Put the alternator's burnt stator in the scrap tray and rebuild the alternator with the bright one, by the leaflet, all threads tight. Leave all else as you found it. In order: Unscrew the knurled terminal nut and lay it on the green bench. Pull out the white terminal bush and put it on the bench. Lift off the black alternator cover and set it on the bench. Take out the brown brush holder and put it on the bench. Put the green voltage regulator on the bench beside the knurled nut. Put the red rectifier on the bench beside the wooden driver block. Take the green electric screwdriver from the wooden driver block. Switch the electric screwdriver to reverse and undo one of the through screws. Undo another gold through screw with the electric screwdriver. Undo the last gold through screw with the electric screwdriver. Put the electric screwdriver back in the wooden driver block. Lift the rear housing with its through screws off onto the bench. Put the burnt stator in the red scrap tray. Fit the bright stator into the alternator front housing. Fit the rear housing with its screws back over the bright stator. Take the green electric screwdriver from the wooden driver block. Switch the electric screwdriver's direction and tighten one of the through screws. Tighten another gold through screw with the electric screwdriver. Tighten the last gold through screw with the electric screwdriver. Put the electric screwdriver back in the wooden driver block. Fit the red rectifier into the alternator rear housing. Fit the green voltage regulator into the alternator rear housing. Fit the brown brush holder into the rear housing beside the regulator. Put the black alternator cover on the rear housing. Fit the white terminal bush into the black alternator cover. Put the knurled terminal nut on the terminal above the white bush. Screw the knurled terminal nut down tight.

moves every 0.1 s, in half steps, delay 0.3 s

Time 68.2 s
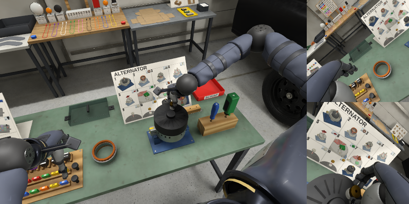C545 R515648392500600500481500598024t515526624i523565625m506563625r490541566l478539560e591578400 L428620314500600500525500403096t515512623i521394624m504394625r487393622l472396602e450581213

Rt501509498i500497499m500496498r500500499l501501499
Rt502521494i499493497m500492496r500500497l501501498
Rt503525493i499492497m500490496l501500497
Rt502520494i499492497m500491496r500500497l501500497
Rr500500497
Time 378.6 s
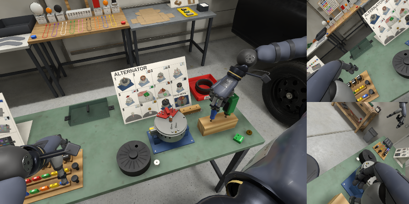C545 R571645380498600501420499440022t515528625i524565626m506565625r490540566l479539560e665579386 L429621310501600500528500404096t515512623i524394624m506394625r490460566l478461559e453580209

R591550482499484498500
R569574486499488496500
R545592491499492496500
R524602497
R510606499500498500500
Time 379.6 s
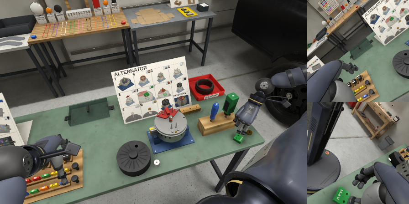C545 R599684374500600500431500428022t515528625i524565626m506565625r490540566l479539560e672586379 L428621310500600500528500404096t515512623i524394624m506394625r490460566l478461559e453580210

Re499502502
hold
R500498500
Rt500497500i500504500m500504500
Rt500489500i500512500m500512500
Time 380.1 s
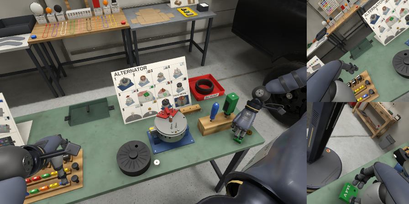C545 R599690374500600500431500428022t515528625i524565626m506565625r490540566l479539560e670588382 L429621310500600500528500404096t515512623i524394624m506394625r490460566l478461559e453580210

Rt500485499i500515499m500515500
Ri500512499
Ri500506500
Rm500502500
hold
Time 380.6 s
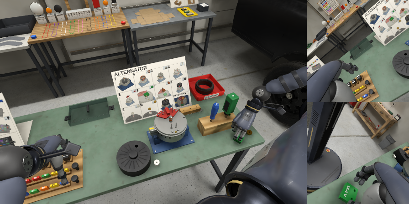C545 R600690374500600500431500428050t515515624i524579625m506579625r490540566l479539560e670588382 L429621310500600500528500404096t515512623i524394624m506394625r490460566l478461559e453580210

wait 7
R500502500
R499514498
R499528498
R500534500e484520511
R500532500
R502520499
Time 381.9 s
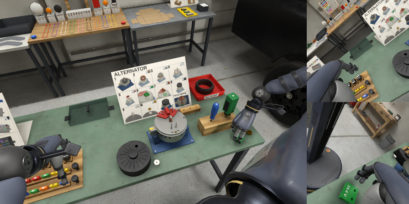C545 R599692374500600500431500428054t515512624i524582625m506581625r490540566l479539560e668589383 L429621310500600500528500404096t515512623i524394624m506394625r490460566l478461559e453580210

hold
hold
hold
Rt500506500i500495500m500495500
hold
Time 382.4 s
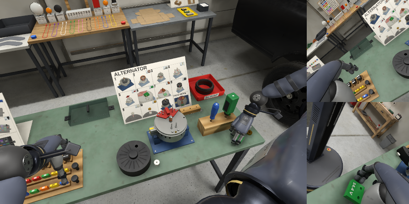C545 R600697374500600500431500428054t515512624i524582625m506581625r490540566l479539560e666592384 L429621310500600500528500404096t515512623i524394624m506394625r490460566l478461559e453580210

Ri500495500m500495500
Rt500504500i500495500m500495500
Ri500495500m500495500
Rt500503500i500495500m500495500
Rt500503500i500495500m500495500
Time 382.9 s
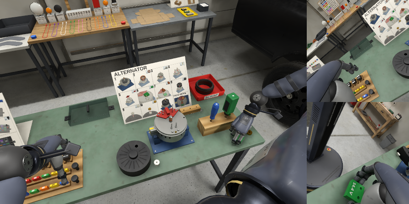C545 R600697374500600500431500428042t515518624i524575625m506575625r490540566l479539560e666592384 L429621310500600500528500404096t515512623i524394624m506394625r490460566l478461559e453580210

Rt500499500i500499500m500499500
Rt500508499i500497499m500497499r500500499l500500499
Rt501517497i499493498m500494498r500500497l500500497
Rt502523495i499490498m500491497
Rt502521495i499490498r500500497l501500497
Rt502521495i499488498m499489497r500500497l501501498
Ri499488497l501501498
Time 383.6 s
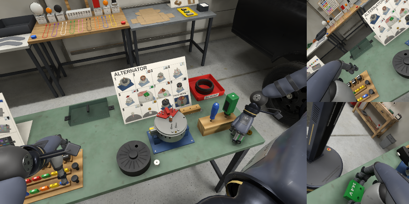C545 R600697374500600500431500428035t515521624i524571625m507571625r490540564l479539558e666592384 L429621310500600500528500404096t515512623i524394624m506394625r490460566l478461559e453580210

Rm499489496r500500497l500500498
hold
Rt502522495r500501497l500500498
R500490500
R500472500
R499448498m500490497r500501498l500501499
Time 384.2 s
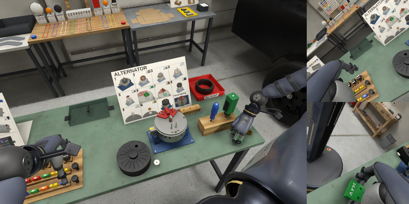C545 R600697374500600500431500428034t515521624i524570625m506570625r490540559l479540553e666592384 L429621310500600500528500404096t515512623i524394624m506394625r490460566l478461559e453580210

R499424498
R496408499
R489400499r499501499l500501499
R470404498499504498500
R444418495499510498500
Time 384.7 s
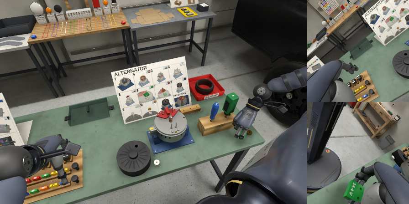C545 R599681374500600500431500428034t515521624i524570625m507570625r490542557l478541552e674586377 L429621310500600500528500404096t515512623i524394624m506394625r490460566l478461559e453580210

R424436495500514500500
R407456494500518500500
R398468492500518500500
R397470490499518502500e431498564
R400470491499520502500
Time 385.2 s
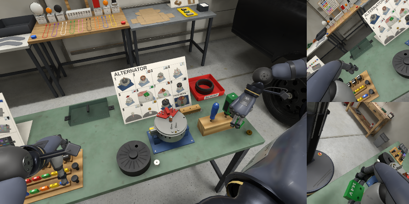C545 R583661373500600501424501435034t515521624i524570625m507570625r490543556l478542551e672585380 L429621310500600500528500404096t515512623i524394624m506394625r490460566l478461559e453580210

R400472491501520502500
R398472492501518502500
R398472492500518500500
R398470492502520499500
R398472492502520501500
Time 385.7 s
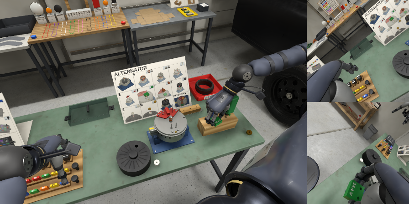C545 R555653370500600501414500449034t515521624i524570625m507570625r490543556l478542551e650585396 L429621310500600500528500404096t515512623i524394624m506394625r490460566l478461559e453580210

R398472492501520502500e401484526
R400472491501520502500
R410486493501516502500
R426512494501514502500
R453532497501510502500
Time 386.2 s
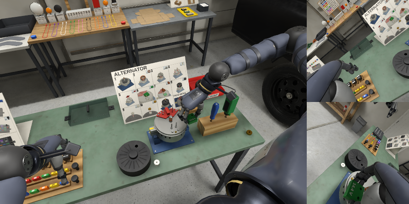C545 R527646368500600501406501466034t515521624i524570625m507570625r490543556l478542551e622581405 L428621310500600500528500404096t515512623i524394624m506394625r490460566l478461559e453580210

R481538499
R500530500
R504516501
hold
hold
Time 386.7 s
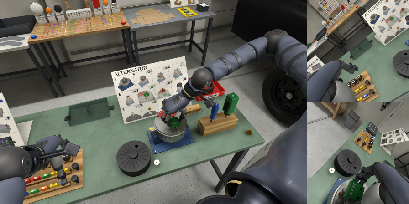C545 R515652367500600502404500472034t515521624i524570625m507570625r490543556l478542551e610586405 L428621310500600500528500404096t515512623i524394624m506394625r490460566l478461559e453580209

hold
R501508502499502498500
R502518501499502496500
R502526501
R500530500e491510498
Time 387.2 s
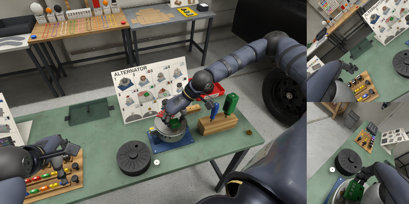C545 R515653368500600501404500473034t515521624i524570625m507570625r490543556l478542551e610587405 L428621310500600500528500404096t515512623i524394624m506394625r490460566l478461559e453580209

R500528500
R500522500
R500512500t503523494i498490498
hold
hold
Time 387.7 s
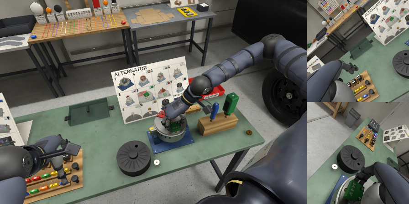C545 R516660368501600501404501473034t515521624i524570625m507570625r490543556l478542551e609590405 L428621310500600500528500404096t515512623i524394624m506394625r490460566l478461559e453580209

Rt501511498i500494499m500495499
Rt499500500i501499500m500499500
R502500499t500498500i500501500m500501500
Rt500497500i500503500m500503500
Rt500497500i500504500m500504500
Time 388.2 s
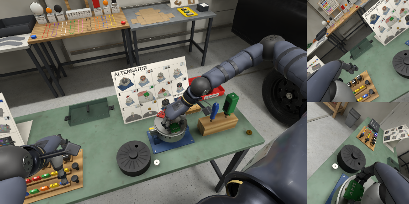C545 R515661368501600501404501473036t515520624i524571626m507571626r490543556l478542551e609590405 L428621310500600500528500404096t515512623i524394624m506394625r490460566l478461559e453580210

Rt500493500i500508500m500508500r500499502l500499501
Rt500495500i500508500m500508500r500499504l500500503
Rl500499504
Rr500499507
Rr500499505l501498505
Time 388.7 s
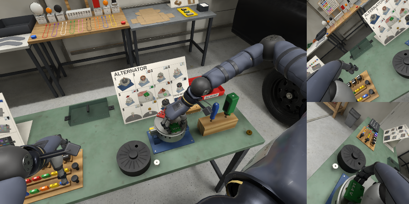C545 R516661368501600501404501473051t515513624i524579626m507579626r490542558l478541552e609590405 L429621310500600500528500404096t515512623i524394624m506394625r490460566l478461559e453580210

Rr500499505l501498503
Rl501499503
R500490500
R500472500l500500501
R500458515l500500501
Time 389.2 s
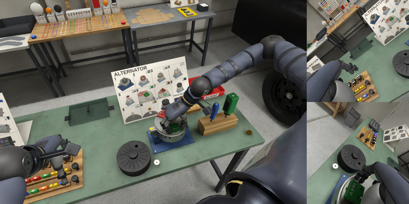C545 R516661368501600501404501473054t515512624i524581626m507582626r490540566l478539558e609590405 L428621310500600500528500404096t515512623i524394624m506394625r490460566l478461559e453580210

R499454540
R497464570
R498480594
R498494609498500501500
R499500611
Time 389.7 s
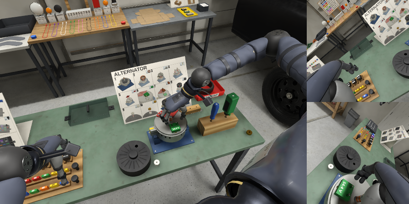C545 R515651376501600501404501473054t515512624i524581626m507582626r490540566l478539559e612584405 L428621310500600500528500404096t515512623i524394624m506394625r490460566l478461559e453580210

R498516602e502516499
R498542592e489528499 Le500498500
R497570570500498500500e482546495
R499592540e481550493
R501604516e481554491
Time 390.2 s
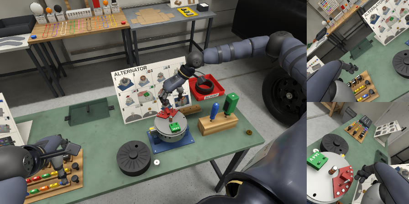C545 R515655404501600500404501473054t515512624i524581626m507582626r490540566l478539559e614589405 L429621310500600500528500404096t515512623i524394624m506394625r490460566l478461559e453580210

R502600506e482556489
R500582500e487544489
R502560499
R499534498
R500514500
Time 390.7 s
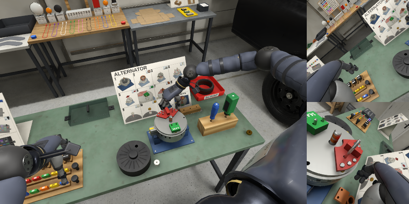C545 R515680410501600500404501472054t515512624i524581626m507582626r490540566l478539559e609603402 L428621310500600500528500404096t515512623i524394624m506394625r490460566l478461559e453580209

R500502500
hold
hold
R502514501501502502500
R502530501
R502536499500502500500
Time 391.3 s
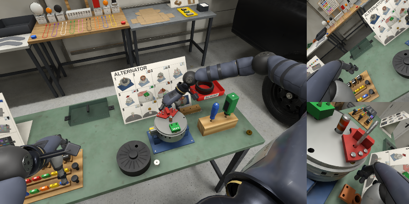C545 R515684410501600500404501472054t515512624i524581626m507582626r490540566l478539559e608606402 L429621310500600500528500404096t515512623i524394624m506394625r490460566l478461559e453580210

R498530501
R500518500
hold
R500500500
hold
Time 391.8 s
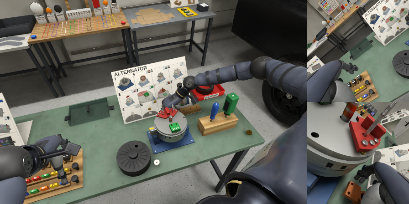C545 R515692410500600500404500474054t515512624i524581626m507582626r490540566l478539559e607610400 L428621310500600500528500404096t515512623i524394624m506394625r490460566l478461559e453580210

Rt500504500i500496500m500495500
Rt500505500i500495500
Rt500505500i500495500m500494500
Rt500504500i500494500m500494500
Rt500504500i500494500m500494500
Rt500504500i500494500m500494500
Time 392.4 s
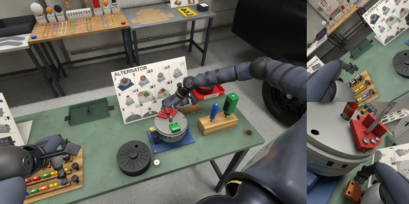C545 R515692410500600500404500474045t515516624i524577626m507576626r490540566l478539559e607610400 L428621310500600500528500404096t515512623i524394624m506394625r490460566l478461559e453580210

Rt500504500i500494500m500494500
Rt500504500i500494500m500494500
Rt500504500i500494500m500494500
Rt500501500i500498500m500499500
Rt500510498i499496499m499496498r500500499l501500499
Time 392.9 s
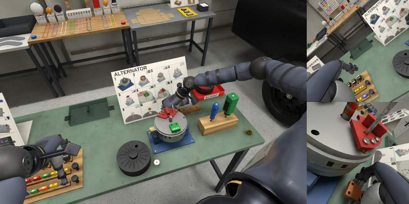C545 R515692410500600500404500474032t515521625i524568626m507568626r490540566l478539560e607610400 L428621310500600500528500404096t515512623i524394624m506394625r490460566l478461559e453580210

Rt501519495i499493497m499493496r500500497l501500497
Rt502524494i498490497m499490496
Rt502522494m500490496r500500497l501500497
Rt502522494i499488497m500488496r500500497l501501497
hold
Rr500500497l500500498
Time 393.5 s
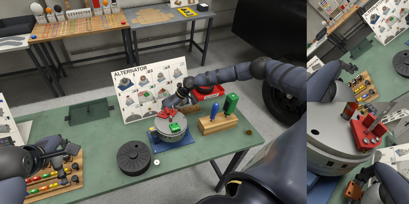C545 R515692410500600500404500474029t515523624i523567626m506567625r490540563l479539556e607610400 L428621310500600500528500404096t515512623i524394624m506394625r490460566l478461559e453580210

R500496500r500501497l500500498
R500484500
R502464499
R502440499r500501498l500501499e514460513
R500418500e515446516
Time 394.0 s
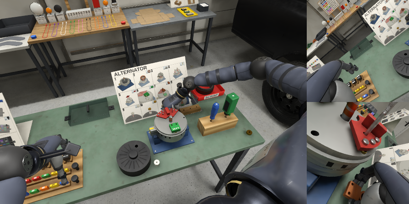C545 R515691410500600500404500474028t515523624i524566626m507566626r490541559l479540553e607610400 L428621310500600500528500404096t515512623i524394624m506394625r490460566l478461559e453580210

R500406500e519442515
R500400500r500501499l500501499
R500398500
R499398498
R500400494e510450505
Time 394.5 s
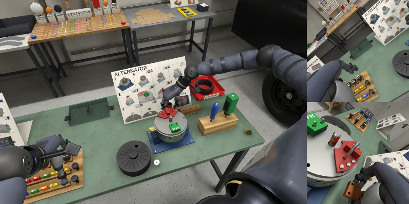C545 R515669410500600501403500474028t515523624i524566625m507566626r490542557l478541552e612596404 L428621310500600500528500404096t515512623i524394624m506394625r490460566l478461559e453580210

R500402485e509450504
R500414463e513452502
R499430438e511460501
R497456418498498501500e502468499
R496478406
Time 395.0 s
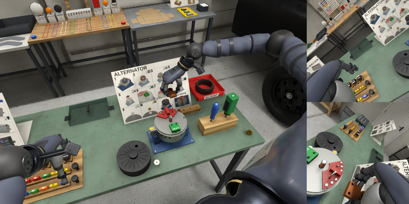C545 R515642406500600501403500474028t515523624i524566625m507566626r490542556l478542551e616583405 L429621310500600500528500404096t515512623i524394624m506394625r490460566l478461559e453580209

R498498399500498500500
R497506403500498500500
R498528421498498501500
R499546446498498501500
R499548473
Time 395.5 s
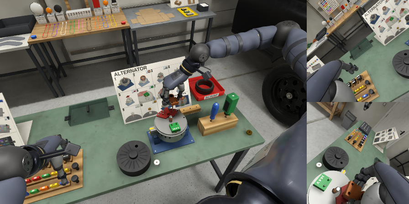C545 R514637381499600500404499472028t515523624i524566625m507566626r490542556l478542551e614577405 L428621310500600500528500404096t515512623i524394624m506394625r490460566l478461559e453580210

R500538494
R501520502
R502506499
hold
hold
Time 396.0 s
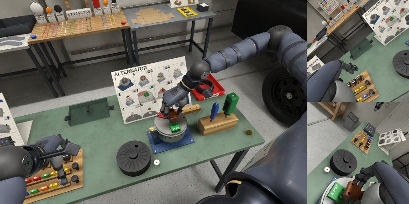C545 R514647374499600499404499472028t515523624i524566625m507566626r490542556l478542551e611582405 L428621310500600500528500404096t515512623i524394624m506394625r490460566l478461559e453580210

R500508500502500499500
R500516500e494498500
R500522500
R500524500t503522494i498488497r500501499
R502528499502500499500
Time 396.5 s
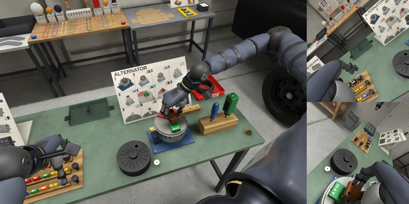C545 R514649373499600500404500472028t515523624i524566626m507566626r490542556l478542551e611582405 L428621310500600500528500404096t515512623i524394624m506394625r490460566l478461559e453580210

R500528500
R499526498
R501520498
R502510499
hold
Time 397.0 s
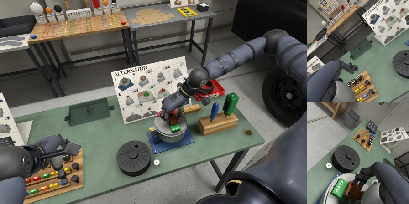C545 R514656374500600501404500472028t515523624i524566626m507566625r490543556l478542551e609585405 L428621310500600500528500404096t515512623i524394624m506394625r490460566l478461559e453580209

hold
Rt502512498i499494498m500494498
Rt501500500i500499500m500499500
Rt500498500i500502500m500501500
Rt500498500i500503500m500503500
Rt500497500i500504500m500504500
Rt500493500i500510500m500510500r500499502l500499501
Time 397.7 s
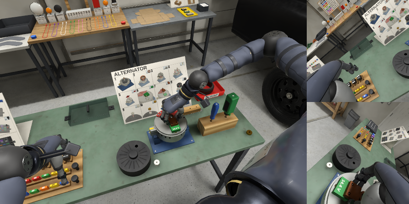C545 R514657374499600501404500472031t515521625i524567626m507567626r490543556l478542551e609586405 L428621310500600500528500404096t515512623i524394624m506394625r490460566l478461559e453580209

Rt500490500i500514500m500514500r500497503l501497503
Rt500493500m500511500r500498506l501498505
Rt500497500i500505500r500499504
Rl500500502
Rr500500502l500500502
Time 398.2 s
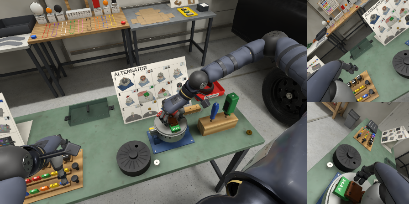C545 R514657373500600501404500472052t515512625i524580626m507580626r490541558l479539553e609586405 L429621310500600500528500404096t515512623i524394624m506394625r490460566l478461559e453580209

hold
Rr500500502
Rr500500502l500500502
R500490500r500500502
R500472500r500500502
R493452496500502500500l501500501
R483438490500504500500
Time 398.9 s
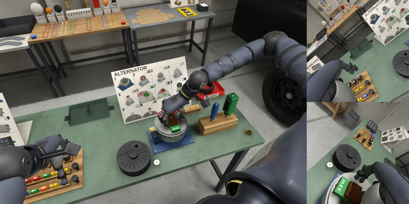C545 R514656373500600501404500472056t515511625i524582626m507583626r490541565l478539559e610586405 L428621310500600500528500404096t515512623i524394624m506394625r490460566l478461559e453580209

R460458478500506500500e462474498
R434502465498510501500e423496493
R415536458500514500500
R410548455500516500500
R412548455500516500500
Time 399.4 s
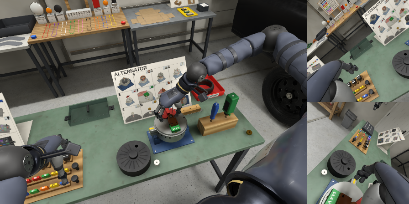C545 R505647369499600501403499477056t515511625i524582626m507583626r490541566l479539559e601581405 L429621310500600500528500404096t515512623i524394624m506394625r490460566l478461559e453580209

R414548454500514500500
R416548454500514500500
R414548454501516502500e414542448
R422554460501514502500e424542445
R441566469501510502500e444548450
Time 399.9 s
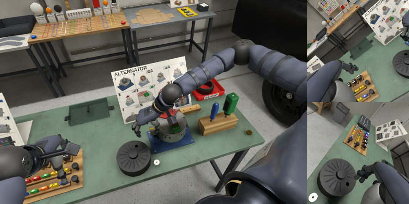C545 R481660357501600500400501490056t515511625i524582626m507583626r490541566l479539559e574592395 L429621310500600500528500404096t515512623i524394624m506394625r490460566l478461559e453580210

R465566481501506502500e466544462
R488554493
R501534502
R501514502
R500504500
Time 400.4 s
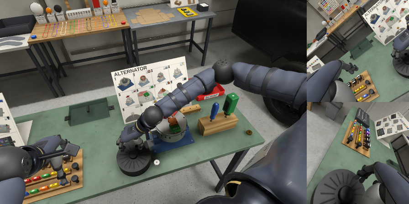C545 R468676350501600500400501498056t515511625i524582626m507583626r490541566l479539559e561603384 L428621310500600500528500404096t515512623i524394624m506394625r490460566l478461559e453580210

hold
hold
R500514500
R498528499498498501500
R497534497
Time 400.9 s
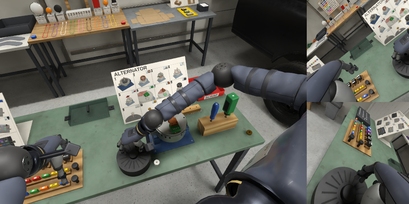C545 R468678350500600500400500498056t515511625i524582626m507583626r490541566l479539559e561604384 L428621310500600500528500404096t515512623i524394624m506394625r490460566l478461559e453580209

R499532498
R500520500e505520494
hold
hold
hold
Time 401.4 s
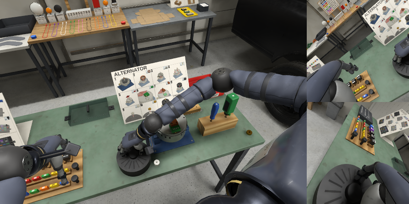C545 R467685349500600500400500497056t515511625i524582626m507582625r490541566l479539559e561609381 L428621310500600500528500404096t515512623i524394624m506394625r490460566l478461559e453580209

Rt500504500i500497500m500495500
Rt500505500i500496500
Ri500495500m500495500
Rt500505500i500494500m500495500
Ri500493500m500495500
Rt500504500i499493500m500495500
